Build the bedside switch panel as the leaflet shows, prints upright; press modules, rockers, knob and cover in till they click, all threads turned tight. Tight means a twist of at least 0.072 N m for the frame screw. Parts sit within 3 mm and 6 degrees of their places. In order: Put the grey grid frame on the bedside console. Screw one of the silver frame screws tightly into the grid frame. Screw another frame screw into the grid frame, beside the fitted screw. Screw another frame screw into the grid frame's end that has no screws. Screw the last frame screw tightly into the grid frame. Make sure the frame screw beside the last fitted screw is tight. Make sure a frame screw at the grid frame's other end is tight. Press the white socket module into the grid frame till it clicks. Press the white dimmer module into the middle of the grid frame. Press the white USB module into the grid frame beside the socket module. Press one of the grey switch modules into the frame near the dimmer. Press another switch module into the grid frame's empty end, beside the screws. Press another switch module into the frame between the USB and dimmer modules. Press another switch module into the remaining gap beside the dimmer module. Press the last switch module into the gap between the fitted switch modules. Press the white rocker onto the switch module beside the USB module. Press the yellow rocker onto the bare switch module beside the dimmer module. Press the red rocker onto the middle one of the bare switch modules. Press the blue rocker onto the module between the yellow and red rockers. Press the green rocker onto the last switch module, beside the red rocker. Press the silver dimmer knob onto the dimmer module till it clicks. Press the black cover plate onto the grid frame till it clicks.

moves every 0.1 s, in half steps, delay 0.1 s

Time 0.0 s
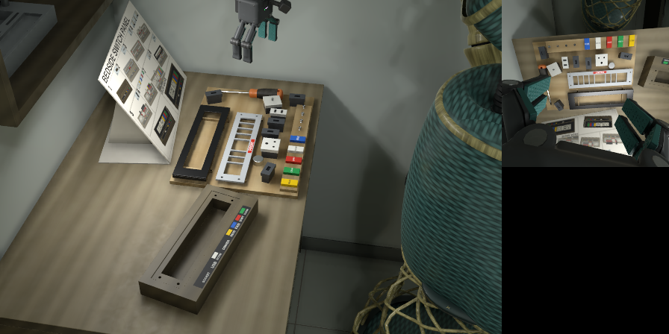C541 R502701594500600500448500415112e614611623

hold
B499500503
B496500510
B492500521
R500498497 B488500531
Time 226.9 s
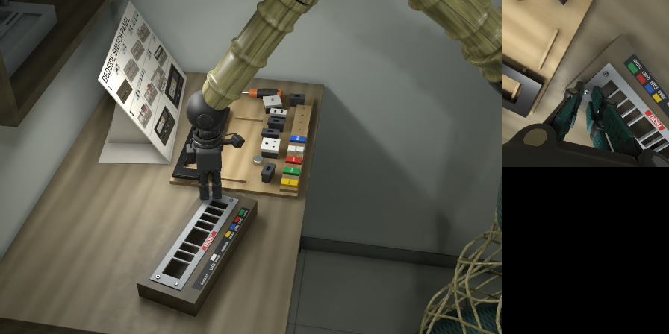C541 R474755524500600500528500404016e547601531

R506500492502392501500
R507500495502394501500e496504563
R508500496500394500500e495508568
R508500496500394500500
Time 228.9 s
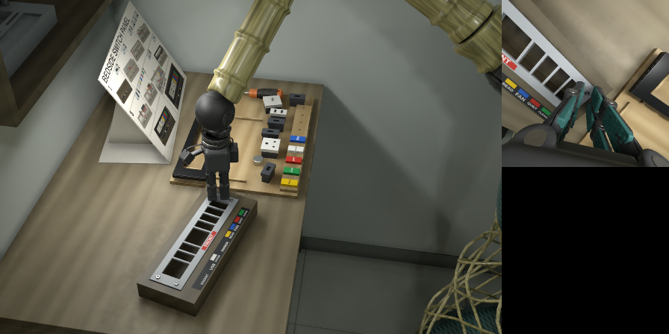C541 R478756524500600500491500600016e545618586

R512484494
R524490489
R536494483
R545498479
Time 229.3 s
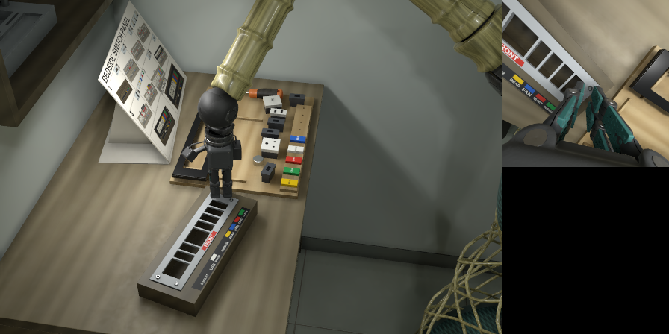C541 R481753523500600500491500600016e546615585

R535504484
R520508490
R508512496
R501510498
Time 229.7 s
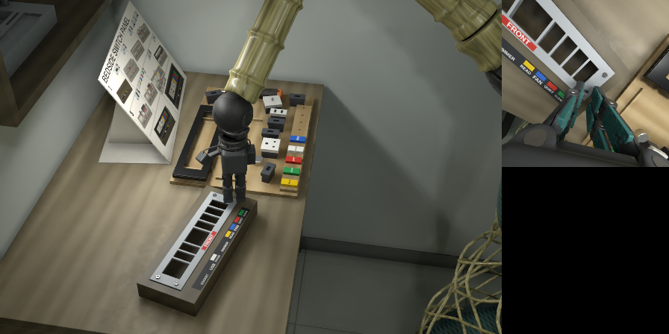C541 R488754520500600500491500600016e547612583

R501506498
R501504498
hold
hold
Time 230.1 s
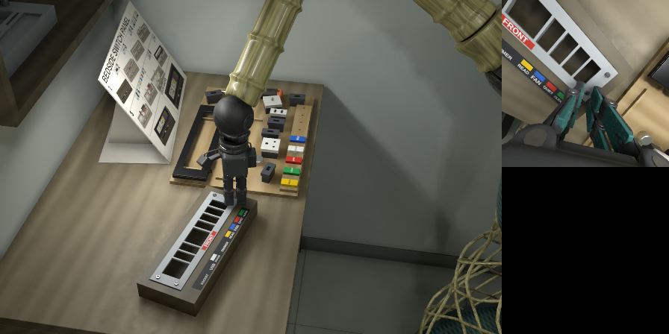C541 R488756520500600500491500600016e546613583

hold
R501498498500500500484
hold
R500500500
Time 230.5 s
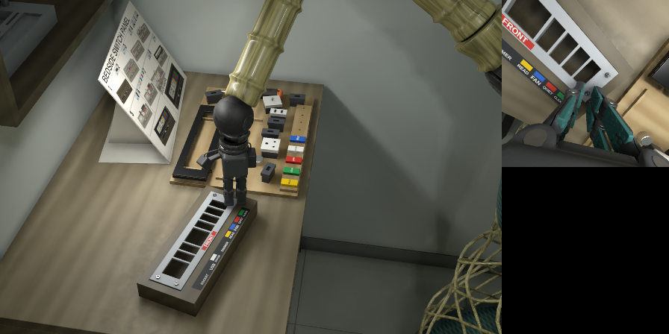C541 R488756520500600500491500600011e546613583

hold
R500502497500524500500
R499504494500568500500
R498506493500596500500
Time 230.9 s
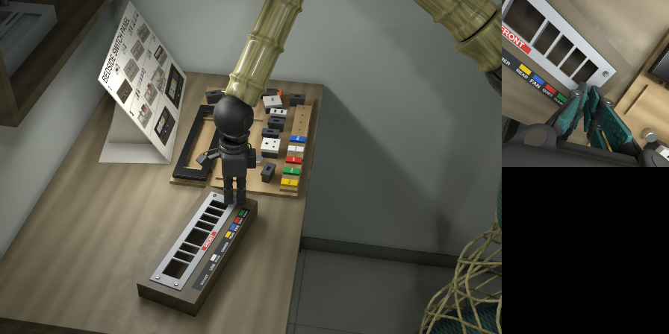C541 R488756519500600499505501600006e546612581

R499510492501606498500
R498510493501608498500
R497510495500606500500
R495510496500606500500
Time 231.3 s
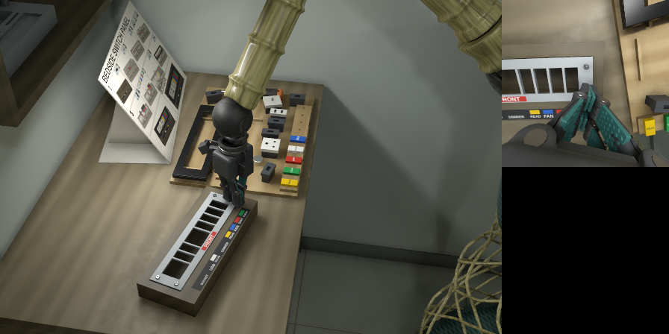C541 R487756518500600500575500566000e547604566

R494510498500608497500
R493510499500608497500
R493510502500608500500
R493510502500608500500
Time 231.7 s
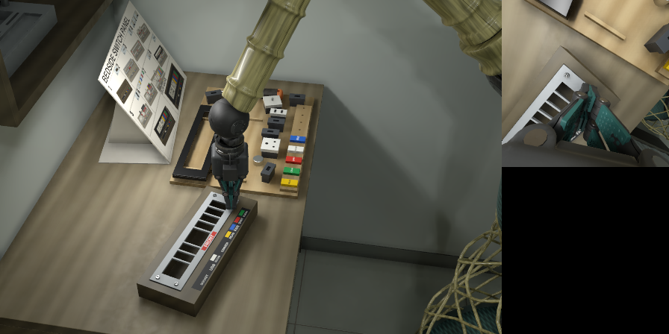C541 R486756517500600500598500481000e548598545

R495512503500608500500
R496512505501608498500
R498512506501606498500
R498512506500606500500
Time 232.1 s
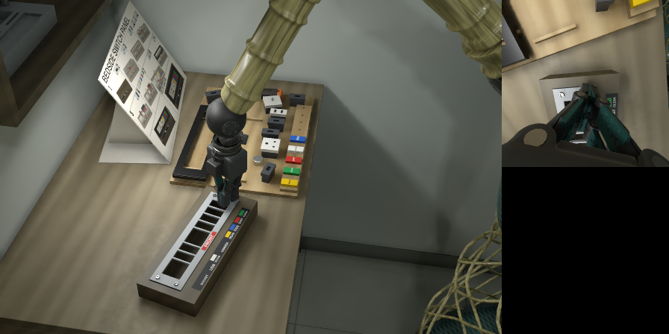C541 R484756518500600500562500422000e549597533

R499512507500608500500
R502512507500606500500
R502512507500606500500
R505512507500606500500
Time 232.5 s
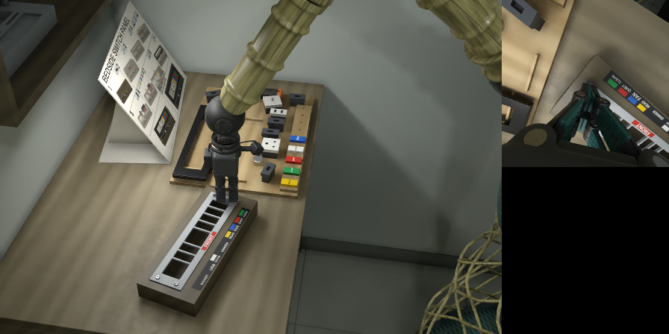C541 R484756520500600500486500401000e551598519

R505512507501606498500
R508512506501606498500
R509512505500608500500
R510512503500606500500
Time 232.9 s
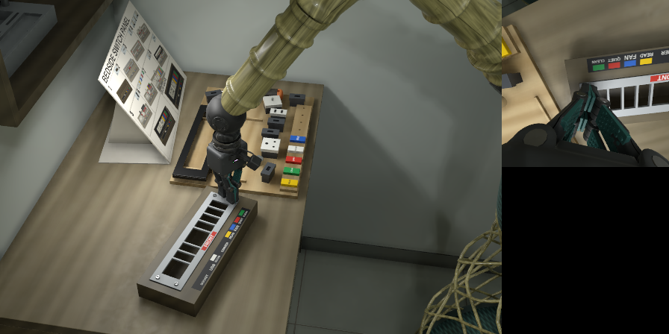C541 R485756521500600499419500442000e553600504

R510512503501606498500
R510512500501594498500
R507512498501556498500
R503512500501520498500
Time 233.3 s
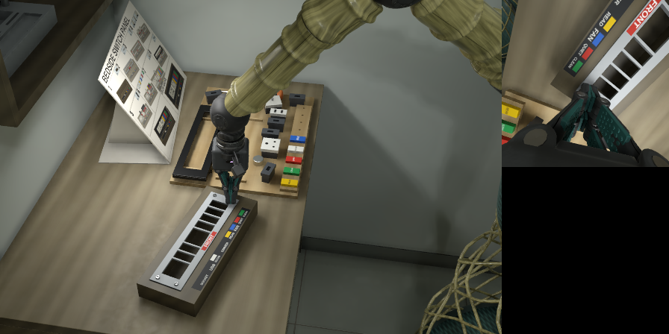C541 R486756522499600499401499512000e556605488

hold
hold
R498500499500500500500
hold
R500502500
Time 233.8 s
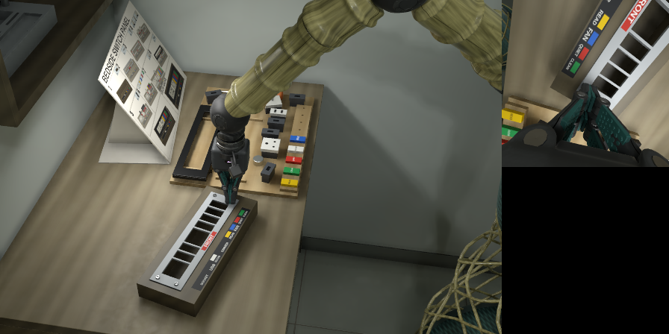C541 R486755522500600499401500514000e556605487

hold
hold
R503502500500500500516
hold
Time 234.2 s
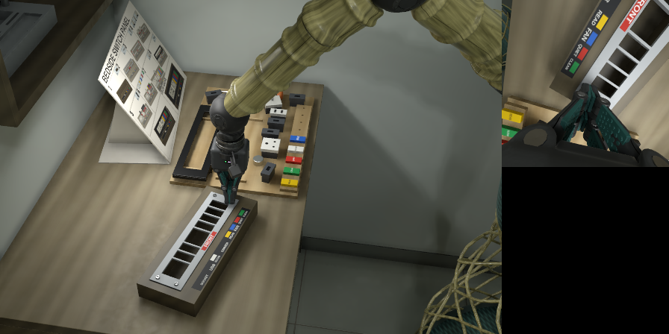C541 R486755522500600499401500514000e556605487

hold
hold
R498502499501474498500
R496500499503428500500
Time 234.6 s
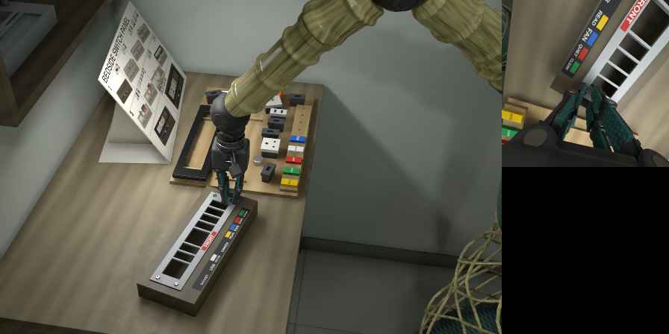C541 R486755522499600499401500514015e556605488

R494498498502396501500
R494498498500388500500
R492496497500388500500
R493498492500388500500
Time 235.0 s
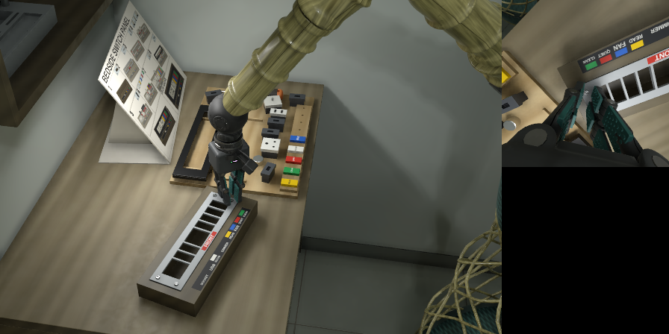C541 R485755522500600500414500448016e554600500

R495498491500388500500
R498498493502388501500
R501500493502390501500
R503500490500388500500
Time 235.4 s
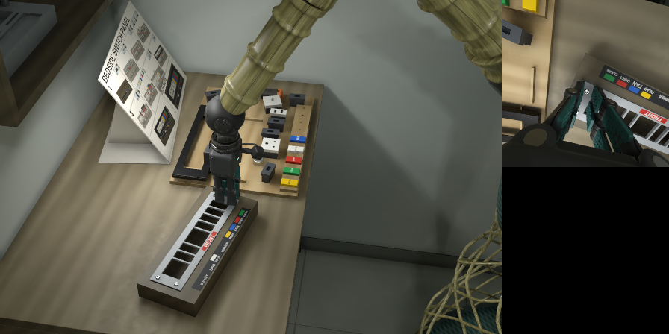C541 R484755520500600501494501400016e551597520

R502498491500388500500
R503500492500390500500
R508500493500390500500
R509500495500388500500
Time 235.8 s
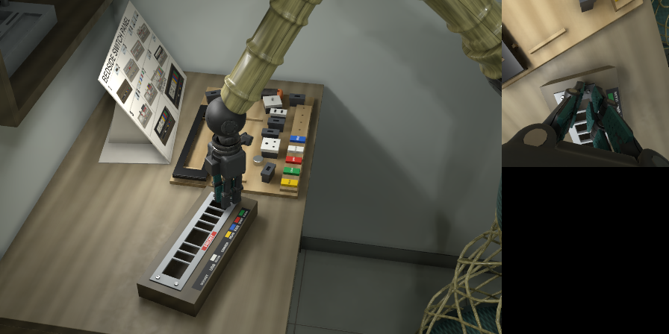C541 R484755518500600500564500423016e550597533

R508500496500388500500e493510573
R507500498500388500500e493514573
R507500501500388500500
R509500502500390500500
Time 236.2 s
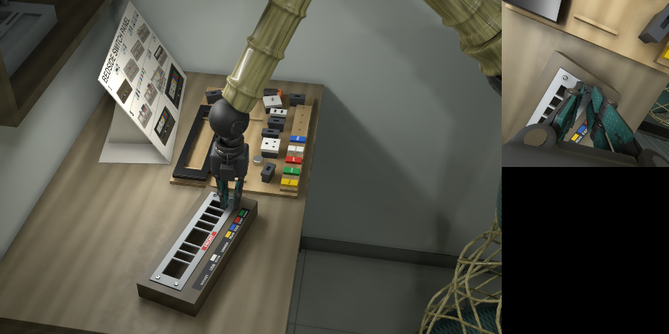C541 R486755517500600500600500498016e548599549

R509500505500390500500
R509500505500390500500
R506502505500388500500
R503504505500390500500
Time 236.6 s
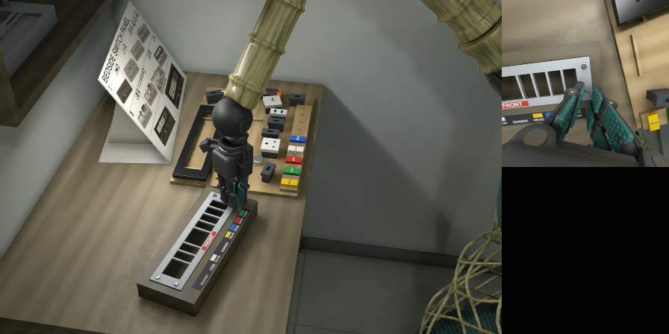C541 R488755518500600500558500581016e547607572

R502506507500402500500
R501506506500422500500
R500502503500452500500
R502502501500480500500
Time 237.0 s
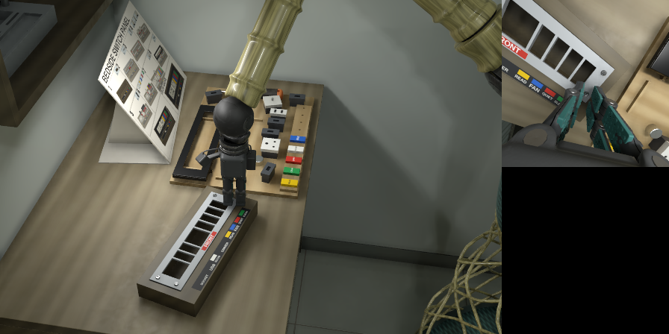C541 R488756519500600500500500600016e546613582

hold
hold
R501502498500502500492
R501502498501502498492
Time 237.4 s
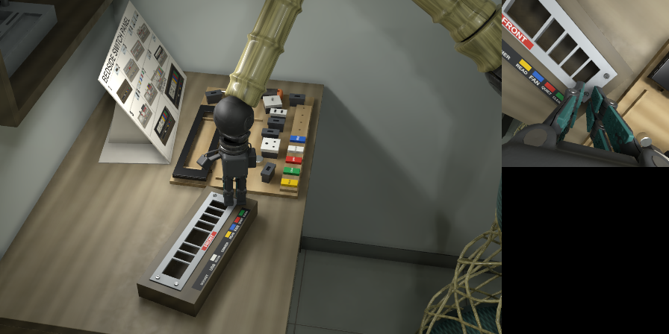C541 R488756520499600500490500600016e546614584

R501502498501500498490
hold
R501502498500508500500
R501504496498548499500
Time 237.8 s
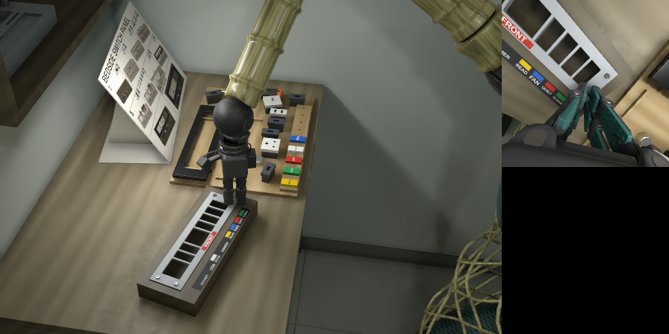C541 R488756520500600500491500600008e546614583

R501504493498588499500
R499506492500606500500
R499508492500610500500
R498508493500608500500
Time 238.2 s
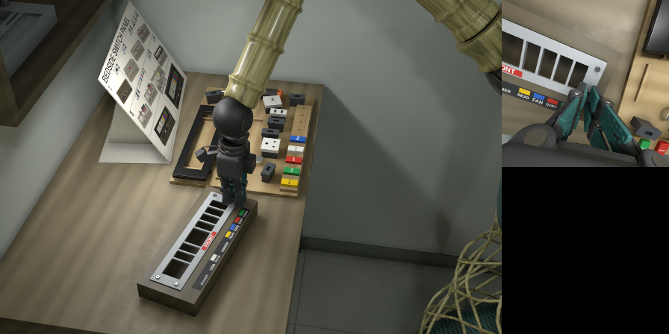C541 R488756519500600500552500586008e547606569

R497508495500608500500
R495508496498610499500
R494508498498610499500
R494508498500608500500
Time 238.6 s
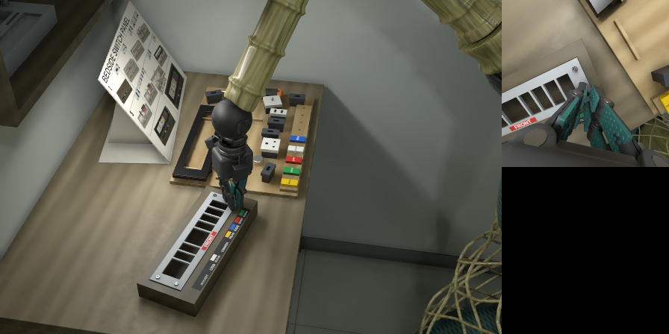C541 R487756518500600499597500522008e548600553

R493508499500608500500
R494508501500610500500
R495508503500610500500
R496508505500610500500
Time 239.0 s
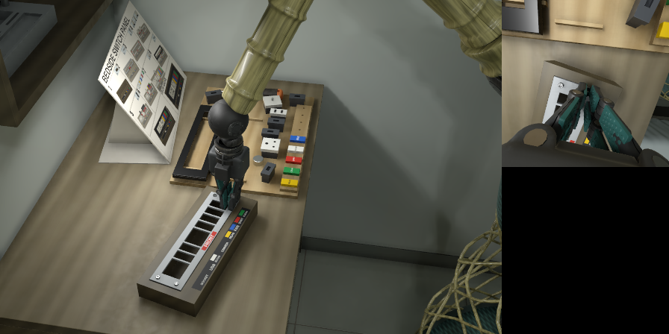C541 R485756518500600500589500454008e549598540

R496508505500608500500
R498508506500608500500
R501508506500610500500
R502508507500610500500
